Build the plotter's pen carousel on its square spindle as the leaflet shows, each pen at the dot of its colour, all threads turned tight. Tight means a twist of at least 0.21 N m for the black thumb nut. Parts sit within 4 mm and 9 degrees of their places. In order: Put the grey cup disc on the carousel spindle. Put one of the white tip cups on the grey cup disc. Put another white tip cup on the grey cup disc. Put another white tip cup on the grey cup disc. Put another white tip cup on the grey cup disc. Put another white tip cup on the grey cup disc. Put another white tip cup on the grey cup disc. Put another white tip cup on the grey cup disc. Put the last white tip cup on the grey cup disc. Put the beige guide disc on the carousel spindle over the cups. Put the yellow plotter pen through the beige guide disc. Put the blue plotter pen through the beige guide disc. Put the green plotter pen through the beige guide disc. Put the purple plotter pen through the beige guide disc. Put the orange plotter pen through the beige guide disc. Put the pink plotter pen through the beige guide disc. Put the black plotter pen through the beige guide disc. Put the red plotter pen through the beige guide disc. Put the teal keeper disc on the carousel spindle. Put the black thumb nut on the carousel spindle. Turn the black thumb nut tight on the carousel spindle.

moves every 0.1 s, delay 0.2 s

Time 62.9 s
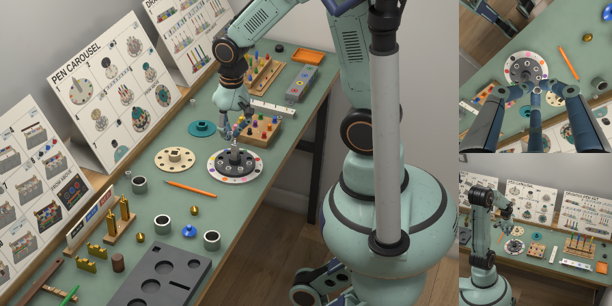C538 R502756609500600499400500500010t500489646i513507646m489506646e555631578

R520539524501495500500
R510545513
R502544505
R500535500
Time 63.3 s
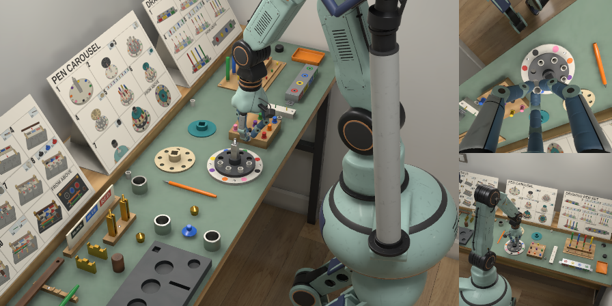C538 R513769621499600499400499492010t500489646i513507646m489506646e550633586

R500524500
R500513500
hold
hold
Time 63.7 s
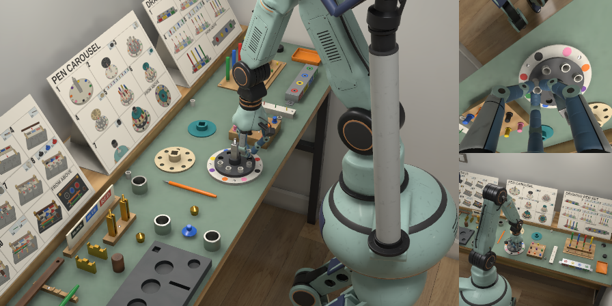C538 R513782622500600500400500492010t500489646i513507646m489506646e540640595

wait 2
R501500500
R501501501
R501502501
R501503500
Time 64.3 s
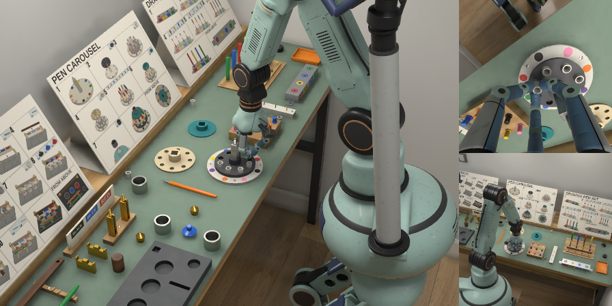C538 R513783622500600500400500492010t500489646i513507646m489506646e539641595

R500503500
R500503500
R500503500
R500504500
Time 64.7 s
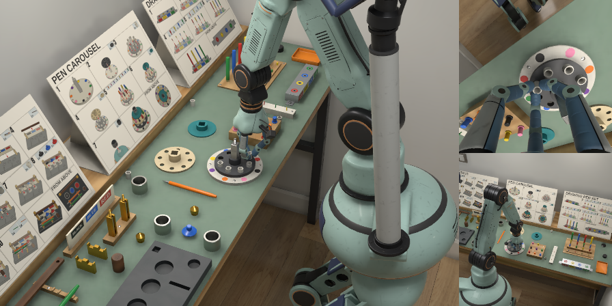C538 R513784622500600500400500492010t500489646i513507646m489506646e538642596

R500503500
R500502500
hold
hold
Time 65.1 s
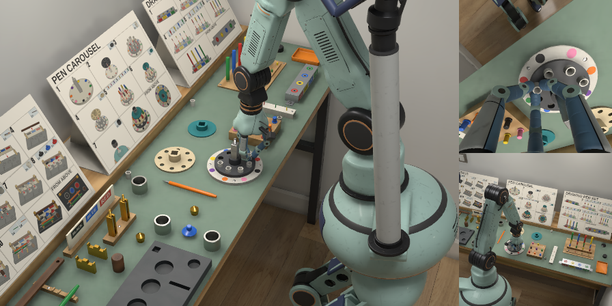C538 R513785622500600500400500492010t500489646i513507646m489506646e537642597

hold
Rt500503498i493497497m506497497
Rt500501500i499500500m501500500
Rt500498500i502501500m498501500
Rt500496500i504502500m497502500
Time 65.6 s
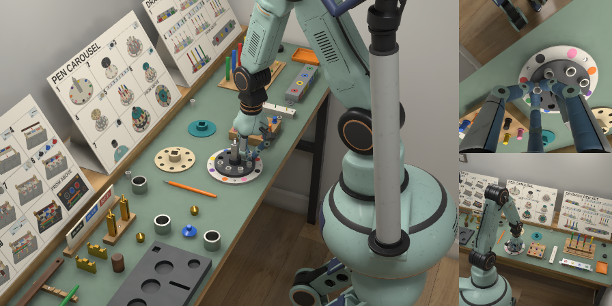C538 R513785622500600500400500492010t500489646i513507646m489506646e537642597

Rt500493500i505503500m495503500
hold
hold
Ri502502500
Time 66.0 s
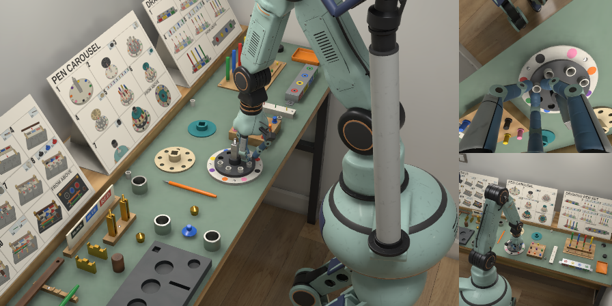C538 R513786622500600500400500492018t500484646i516509646m486508647e537642597

R500495500
R500486500
R500474500i498499500
R500464500
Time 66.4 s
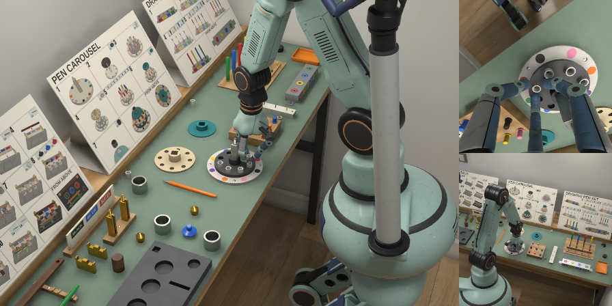C538 R513784622500600500400500492024t500481646i519511646m483509647e539641595

R502458503500497500500t500501499i498499499m502499499
R505458509500492499500t500500501i498499500m501500500
R509464518501488499500t500500501i499499500
R513474528501484500500m499500500
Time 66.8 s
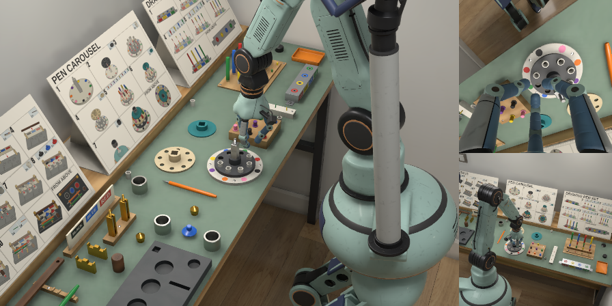C538 R514770622499600500400499491023t500481646i517510646m483509647e548635588

R516483534501482500500
R518490538502482500500t500500499
R519495539502482499500
R518499539502482499500
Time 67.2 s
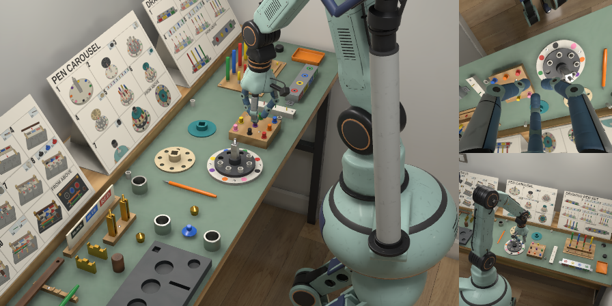C538 R520757635499600502406499466022t500481647i517510646m484509646e556632586

R518501540502482499500
R519503540502482500500
R519506538502482500500
R519510538503482499500
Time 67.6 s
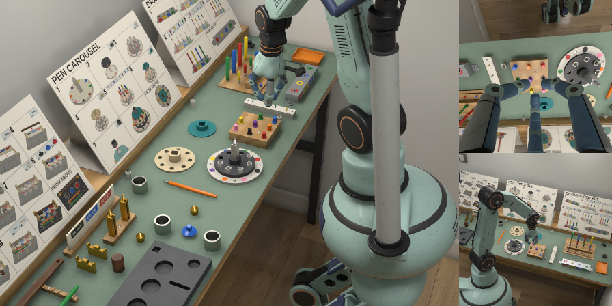C538 R528757653498600503419500442022t500481646i517510646m483509646e555634594

R516518534503482499500
R512528527503483499500
R508535518502487499500
R504539508
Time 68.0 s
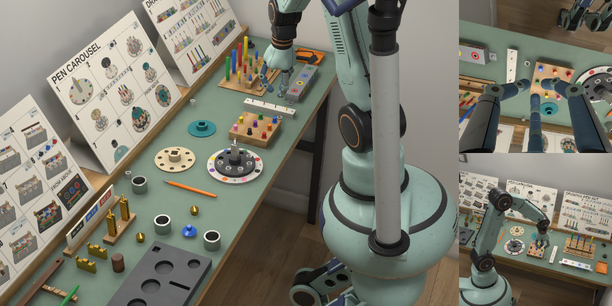C538 R535761667497600505435502424022t500481646i517510646m483509646e554637604

R501536502501499500500
R499528500
R499517499
R500507499
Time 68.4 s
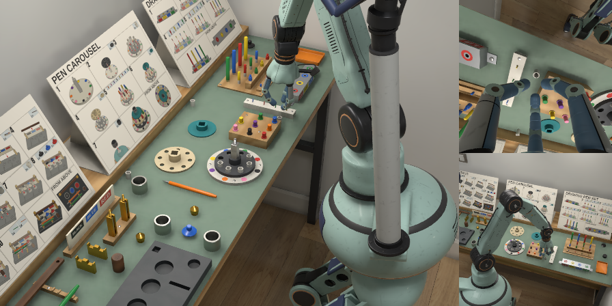C538 R537777672497600506445503417022t500481646i517510646m483509646e551645616

hold
hold
hold
hold
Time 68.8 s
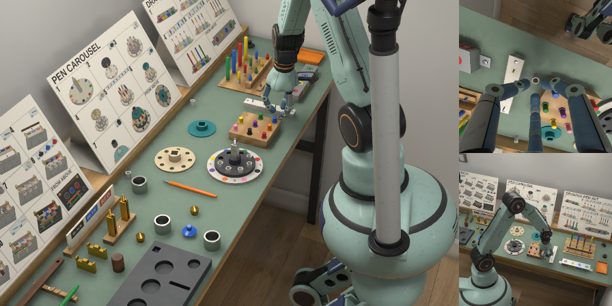C538 R537781671497600506444504417022t500481646i517510646m483509646e549647619

R500501500
R500504500
R500506500
R500506501
R500505501
R500505500
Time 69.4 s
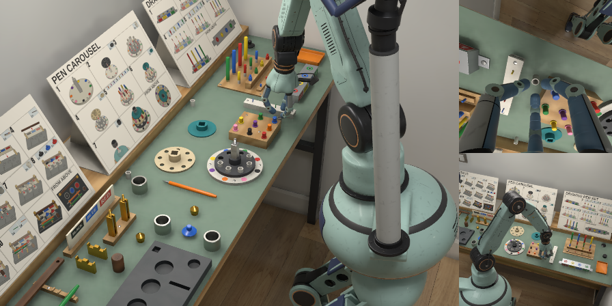C538 R537783672497600506444504417022t500481646i517510646m483509646e549648620

R500506500
R500506500
R500505500
R500505500
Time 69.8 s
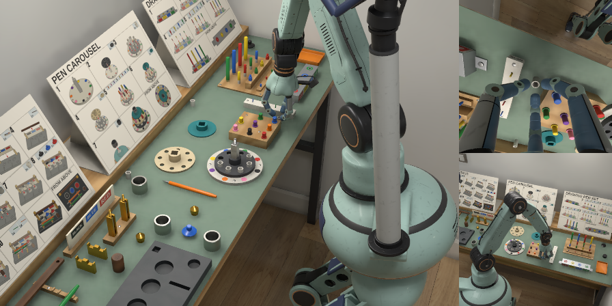C538 R537786672497600506444504417022t500481646i517510646m483509646e548650621

R500506500
R500506500
R500505500
hold
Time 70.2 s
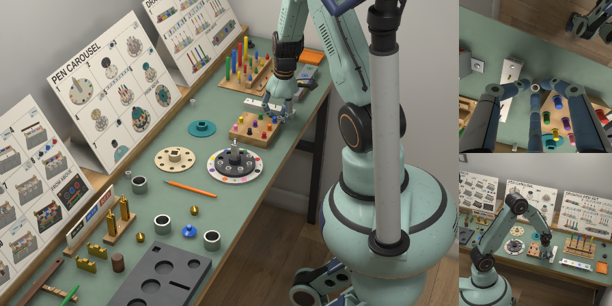C538 R537788672497600506444504417022t500481646i517510646m483509646e548651623

hold
hold
Rt500504500i496498500m504498500
hold
Rt500504500i496498500m504498500
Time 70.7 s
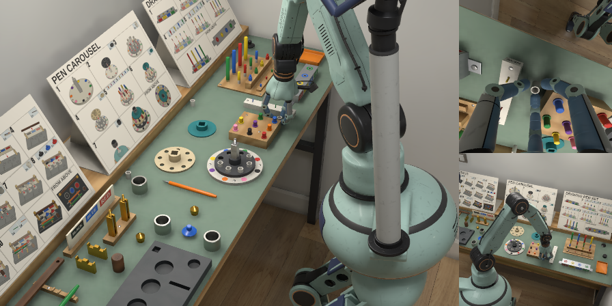C538 R537789672497600506444504417021t500482646i516509646m484509646e547651623

Rt500504500i496498500m504498500
Rt500504500i496498500m504498500
Rt500500499i499499500m501500500
Rt500503498i495497497m505497497
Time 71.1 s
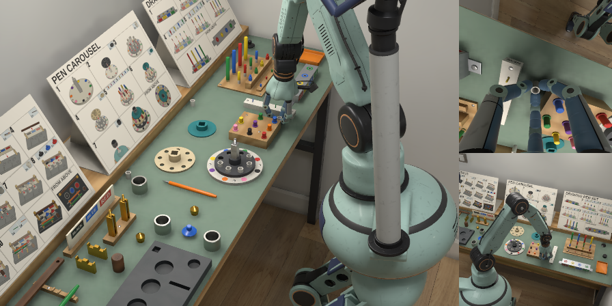C538 R537789672497600506444504417013t500486647i512507647m487507647e547651623

Rt500506496i491495494m509495494
Rt500508496i489494493m511494493
Ri490495494m510495494
Rt500507497i491495495
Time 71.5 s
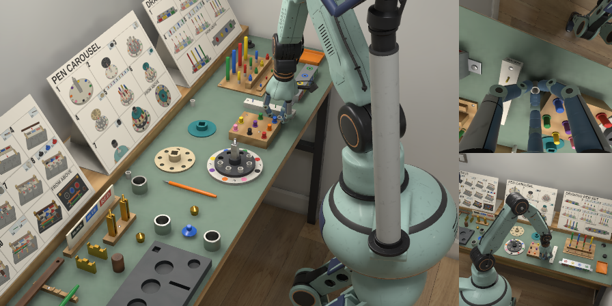C538 R537789672497600506444504417010t500487646i511506646m488506646e547651623

hold
hold
R500490500
R500478500
R500466500
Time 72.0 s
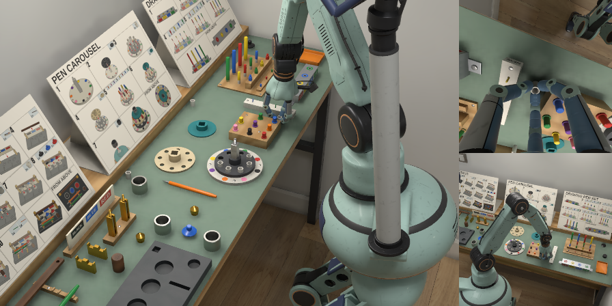C538 R537789672497600506444504417010t500487646i511506646m489506646e547651623

R500457499
R498451497
R495450492499501500500
R486460479498502499500
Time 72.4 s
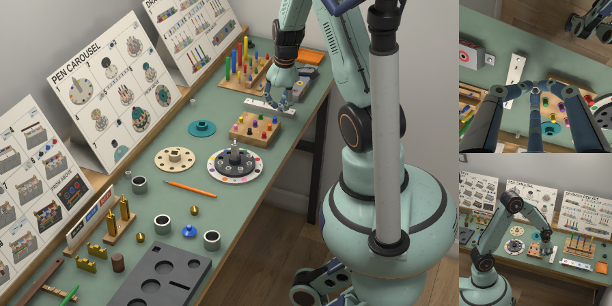C538 R537775672497600507444504417010t500487646i511506646m489506646e551644614

R477471467498503499500
R471483459498503499500
R470492455498503500500
R469498454497503500500
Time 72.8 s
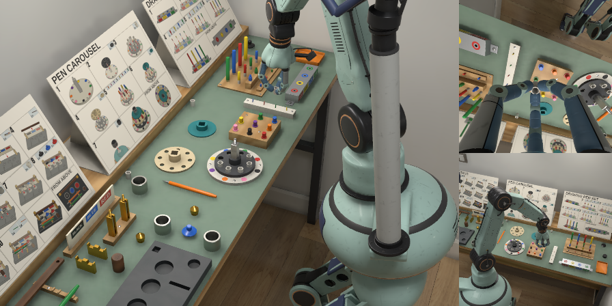C538 R531757663498600506442503418010t500487646i511506646m489506646e554636599

R469502455497503500500
R469508455497503499500
R471515458498503500500
R476529466498502500500
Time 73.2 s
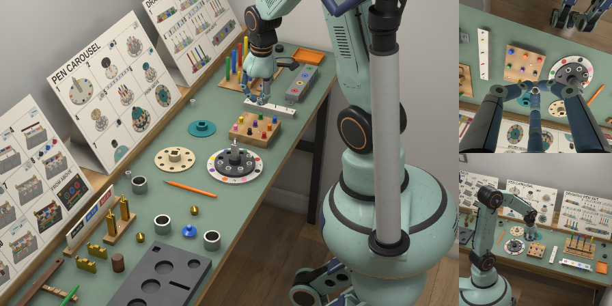C538 R518755644499600503438502421010t500487646i511506646m489506646e554633589

R483540476497502500500
R490546487
R497545496
R500535499
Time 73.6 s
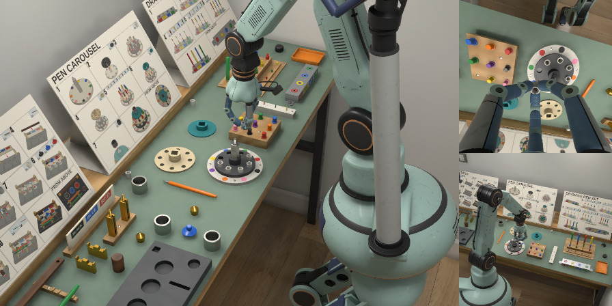C538 R508766629501600501436501424010t500487646i511506646m489506646e547636590

R500524500
R500513500
hold
hold
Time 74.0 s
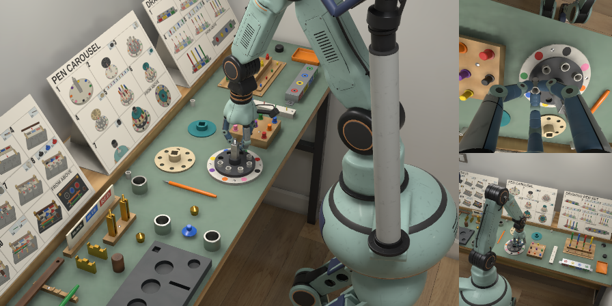C538 R507783628500600500435500424010t500487646i511506646m489506646e536643598

hold
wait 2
R501501500
R501502500
R501502500
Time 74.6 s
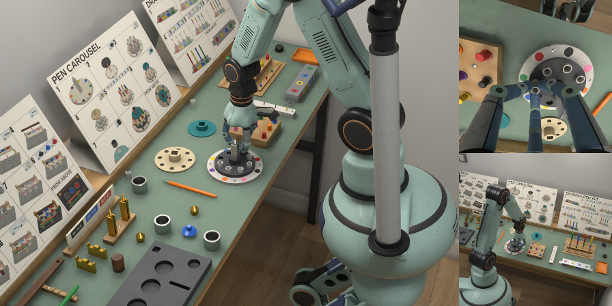C538 R507783628500600500435500424010t500487646i511506646m489506646e536643598

R500502500
R500503500
R500504500
R500504499
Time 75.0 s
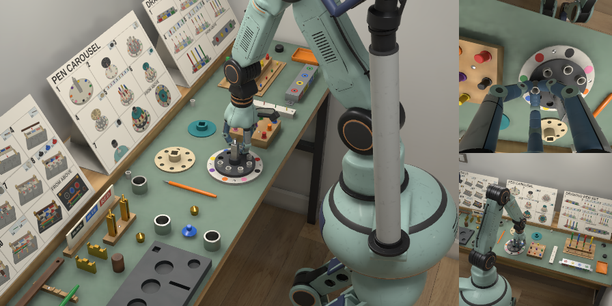C538 R507784628500600500435500424010t500487646i511506646m489506646e536644599

hold
R500501500
hold
hold
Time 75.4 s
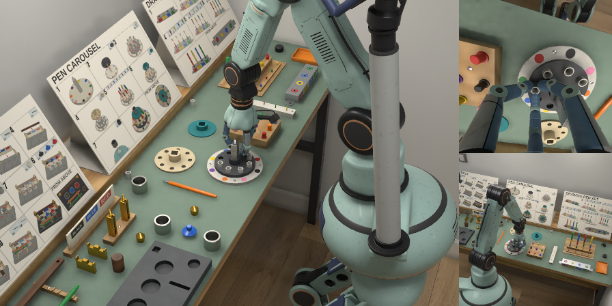C538 R507785627500600500435500424010t500487646i511506646m489506646e535644599

Ri490496495m509494495
Rt500504499i495498498m505497498
Rt500501500i500499500m501500500
Rt500498500i502501500m498501500
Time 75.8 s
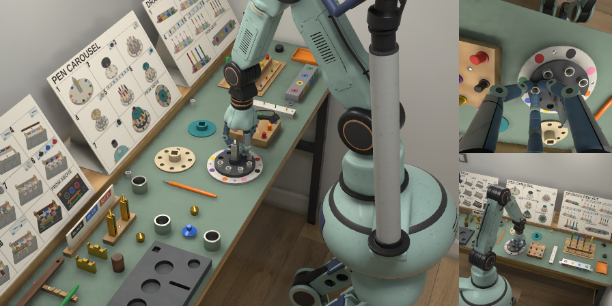C538 R507785628500600500435500424010t500487646i511506646m488506646e535645599

Rt500496500i503502500m497502500
Rt500497499
Ri502501500
Rt500498500i502501500m498502500
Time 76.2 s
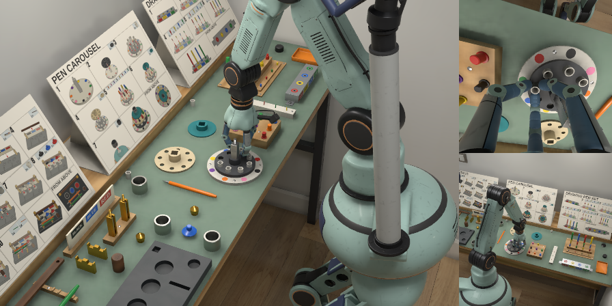C538 R507785628500600500435500424016t500484646i514508646m486507646e535645599

Rt500498501i502501500
R500495500
R500486500
R501475500
R501464500
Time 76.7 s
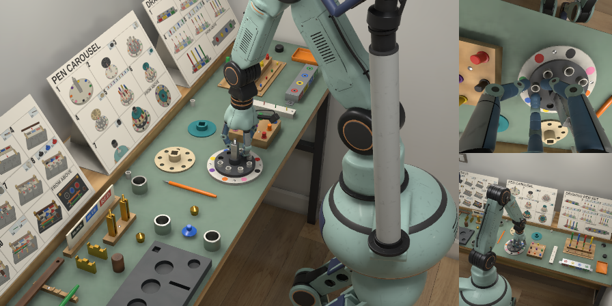C538 R507784628500600500435500424022t500481646i516509646m484509646e536643598

R496457499500498500500
R487454496500494501500
R475461493500489501500
R462473489500486501500
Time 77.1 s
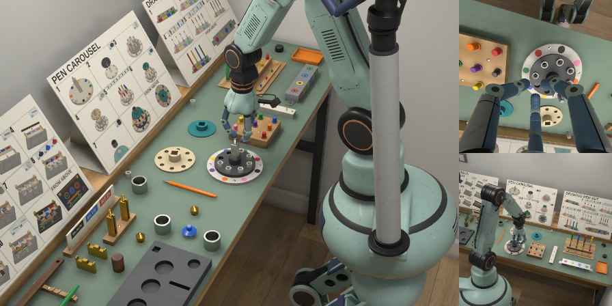C538 R507770627500600500436500423022t500481646i516509646m484509646e544637591

R453484487500485502500
R450492486500485502500
R449497486501484502500
R449499486501484503500
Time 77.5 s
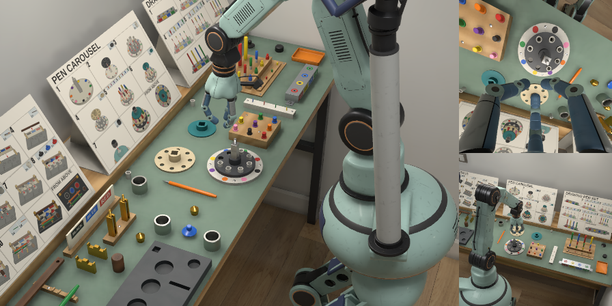C538 R489757622497600500454499411022t500481646i516509646m484509646e544636586

R449500485501485503500
R449500486501485503500
R450501486501485503500
R450502486501485503500
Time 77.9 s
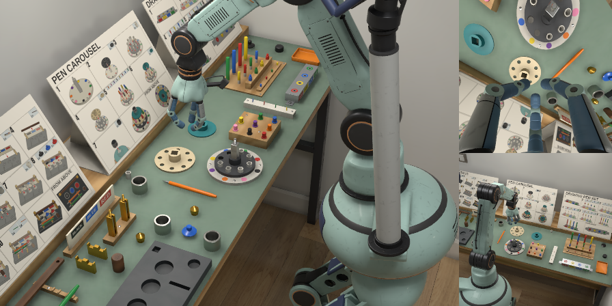C538 R467756616495600501476500403022t500481646i516509646m484509646e533642587

R450504486501485503500
R450508486501485503500
R454517487501485503500
R462529490502485503500
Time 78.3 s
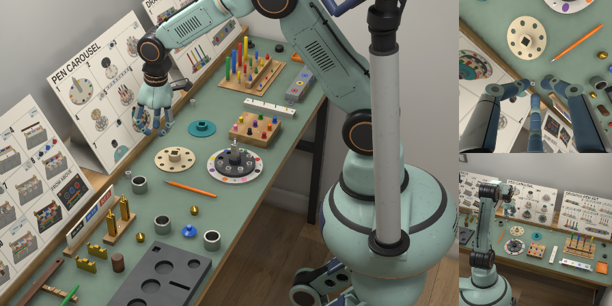C538 R445757609491600501499501400022t500481646i516509646m484509646e520651586

R473538493502489502500
R488541497501495502500
R498537500
R501529501
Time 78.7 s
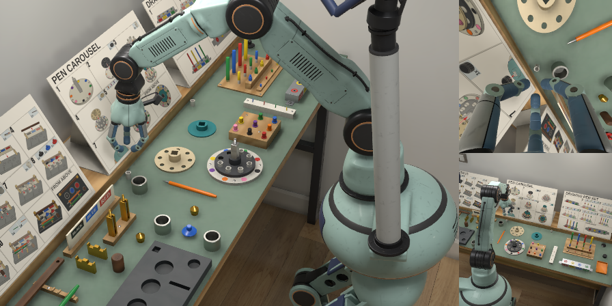C538 R431768605489599502517503401022t500481646i516509646m484509646e511661586

R501518501
R500507501500500500500
R500501500
hold
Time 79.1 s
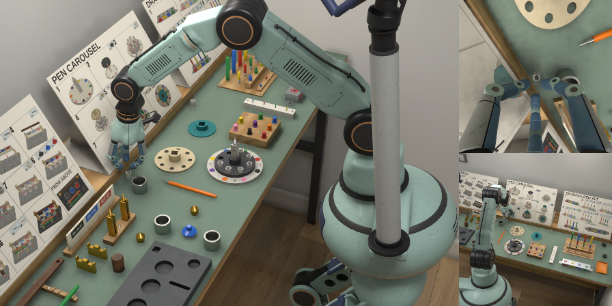C538 R430781605488599502518504402022t500481646i516509646m484509646e506667588

hold
hold
R501508501
R501516501
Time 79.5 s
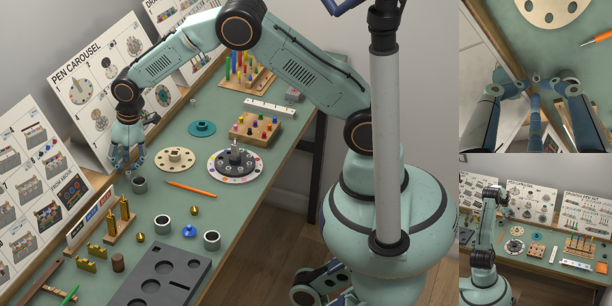C538 R430781605488599502518504402022t500481646i516509646m484509646e506667587

R501520501
R500517500
R500509500
R500503500
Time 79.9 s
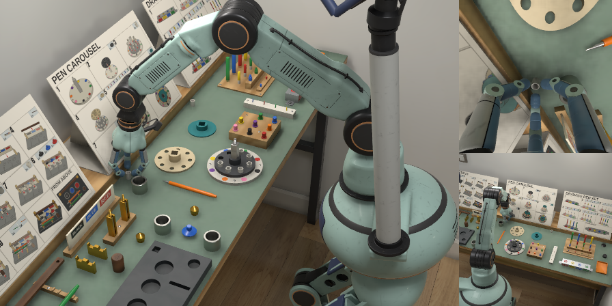C538 R431788606488599502518504402022t500481646i516509646m484509646e504670588

hold
Rt500504500i496498500m504498500
hold
Rt500504500m504498500
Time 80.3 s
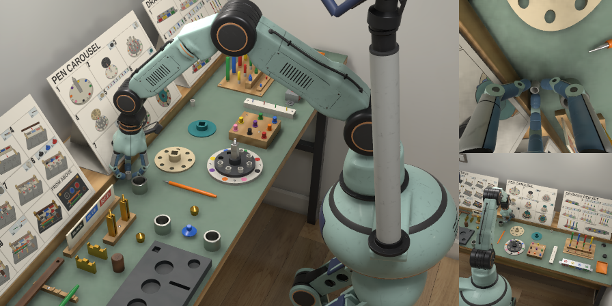C538 R431789606488599502518504402021t500482646i516509646m484509646e504671588

Rt500504500i496498500m504498500
Rt500504500i496498500m504497500
Rt500501500i499499500m501499500
Rt500503498i495497497m505497497
Rt500506496i491495494m509494494
Rt500508495i490494493m511493493
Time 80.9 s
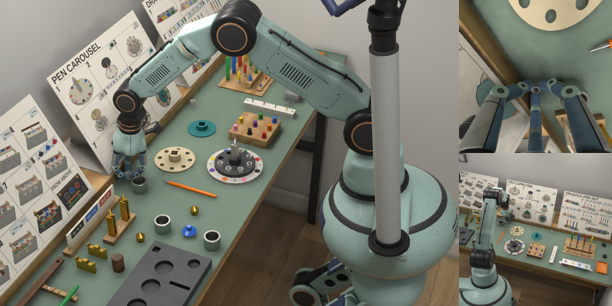C538 R431789606488599502518504402012t500487647i512507647m488507647e504671588

Rt500508496i491495494m510494494
Ri491495495
hold
hold
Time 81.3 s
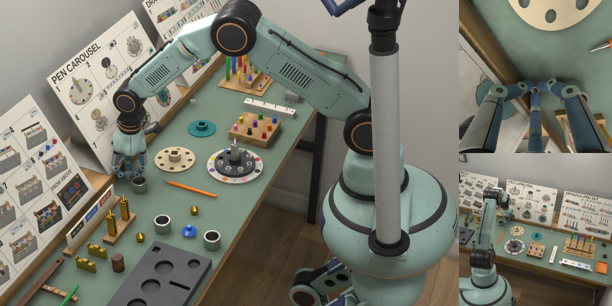C538 R431789606488599502518504402010t500487646i511506645m489507646e503671588

R500490500
R500479500
R501468500
R500460500
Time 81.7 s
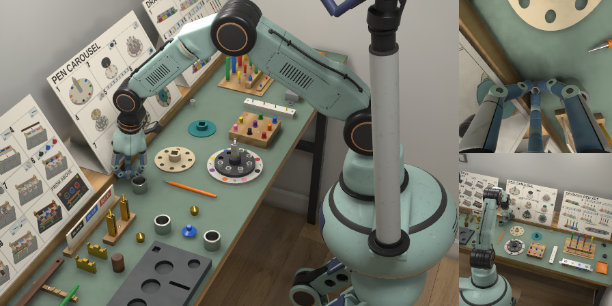C538 R431786606488599502518504402010t500487646i511506645m489507646e505668588

R502453501
R507451502499500499500
R520458506499501498500
R534469511499502498500
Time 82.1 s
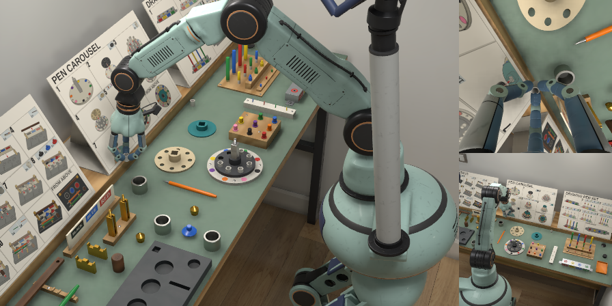C538 R431771606488599502518504402010t500487646i511506645m489507646e510661587

R544480514500502497500
R549489515500502497500
R550496516499502497500
R550499516499502497500
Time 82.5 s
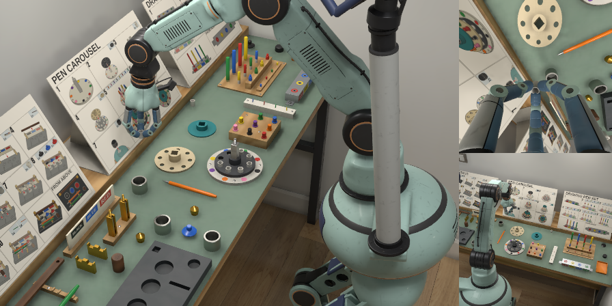C538 R444756610490599501516503401010t500487646i511506645m489507646e522649587

R550500516500502497500i492495496m509493495
R551501516500502497500
R550502516500502496500
R550504516500502496500
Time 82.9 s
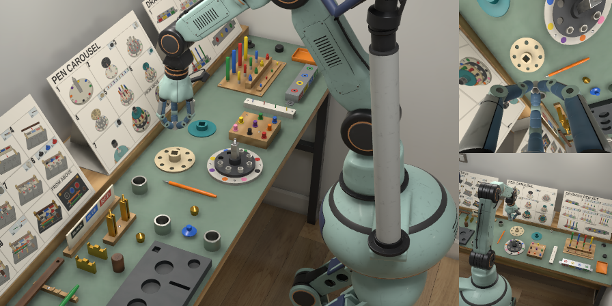C538 R469755618493600501512501401010t500487646i511506646m489506646e537639587

R548510516500502497500
R546517515500502497500
R535529511500502497500
R523539508500501497500
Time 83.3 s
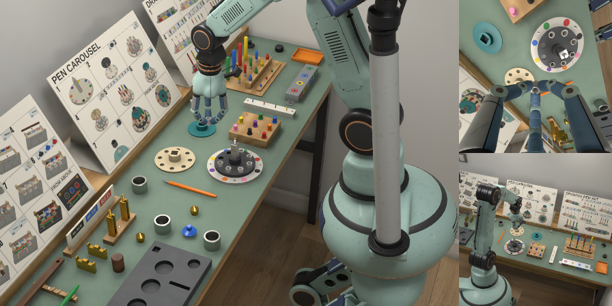C538 R488757624497600500510501400010t500487646i511506646m489506646e544636587

R511544504
R503541501
R500532500
R500522499
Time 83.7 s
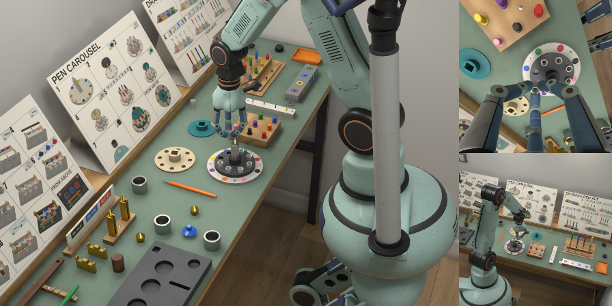C538 R499773628500600500508500400010t500487646i511506646m489506646e539640594

R500511499
R500503500
hold
hold
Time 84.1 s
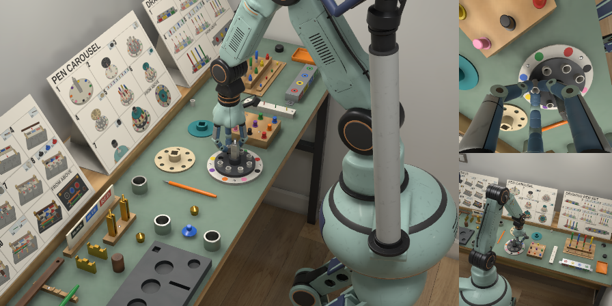C538 R499783628500600500508500400010t500487646i511506646m489506646e533645598

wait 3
R499502501
R499503501
R500504500
R500503500
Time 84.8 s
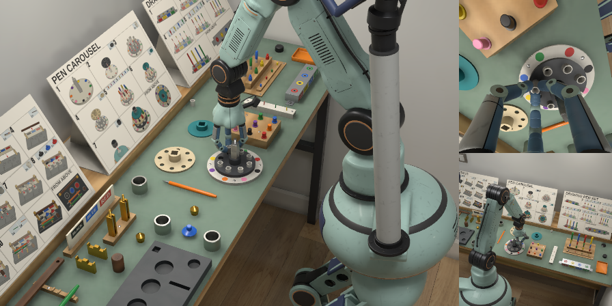C538 R499784628500600500508500400010t500487646i511506646m489506646e532646598

R500503500
R500503500
R500503500
hold
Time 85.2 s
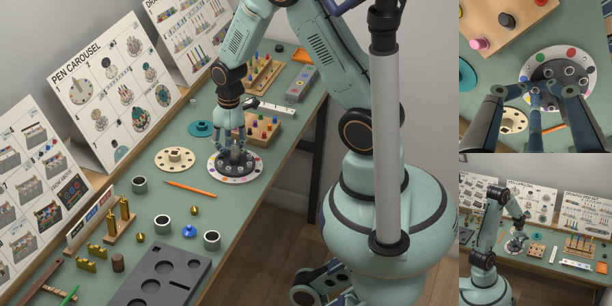C538 R499785628500600500508500400010t500487646i511506646m489506646e531647599

hold
hold
Rt500504498i496497498m505497497
Rt500501500i499500500m501500500
Rt500498500i502501500m498501500
